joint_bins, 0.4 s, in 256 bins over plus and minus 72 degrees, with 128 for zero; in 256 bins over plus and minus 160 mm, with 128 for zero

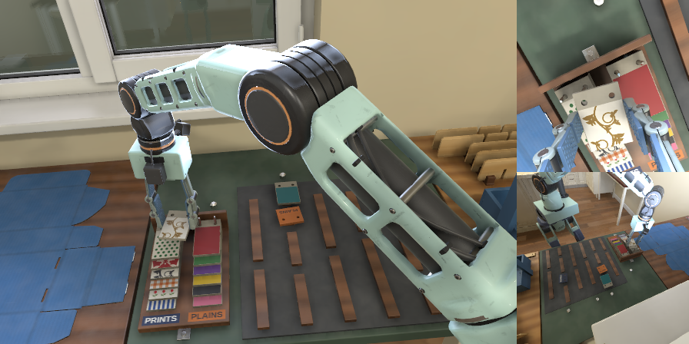R joints -24 54 -5 60 4 67 50, 625 236 111, -1 0 -100, -50 -86 1, 55. Torso joints 302. Camera -15 298 703, 73 -28 -62, -40 -91 -5

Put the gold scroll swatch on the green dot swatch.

128 137 131 113 125 132 116 85 128
